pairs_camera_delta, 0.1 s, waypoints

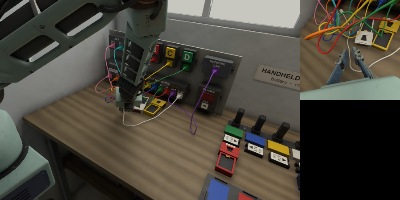R -111 40 804, -18 34 92, 98 -3 21, 21. Base. Camera 1307, 8 -85 -52

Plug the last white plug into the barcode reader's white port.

position x=-15 y=-5 z=+27 rotation rx=+2.6 ry=+6.7 rz=+4.0 | base forward=+0 left=+0 turn_left=+0.0
